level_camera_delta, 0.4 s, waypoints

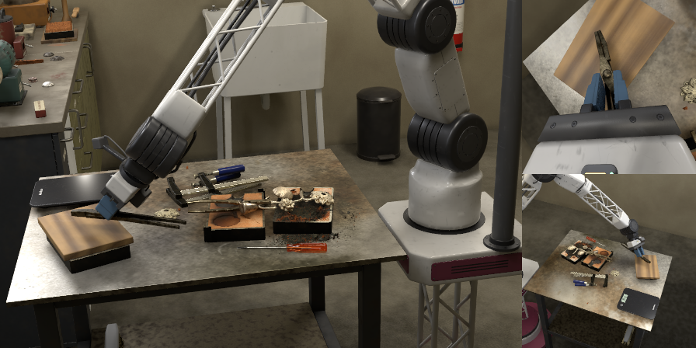R -345 656 1490, -63 75 21, 32 0 95, 17. Camera 752, -2 37 93, 100 5 0

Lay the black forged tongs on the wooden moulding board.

R424513524500504500484
